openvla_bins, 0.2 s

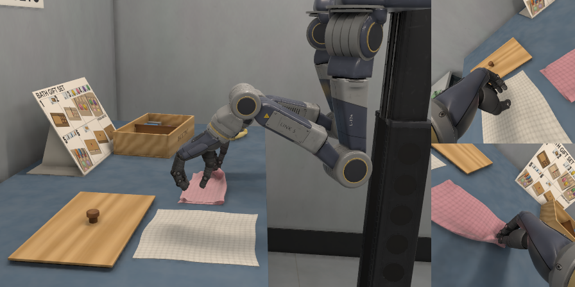R 4 71 1426, -2 98 22, -100 -3 3, 0, tips 13 43 125, 22 51 126, 4 54 126, -12 47 122, -28 49 109. L -51 94 1079, -2 95 30, 100 4 -8, 24, tips 15 -27 124, 21 -66 125, 4 -67 125, -12 -66 122, -27 -69 109. Base. Camera 475, 2 -97 -26

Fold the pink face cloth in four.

117 127 123 129 103 120 0 128 128 128 128 128 128 128 128 128 128 128 128 128 128 128 128 128 128 128 128 128 64 128 128 128 128 128 128 128 128 128 128 128 128 128 128 128 128 128 128
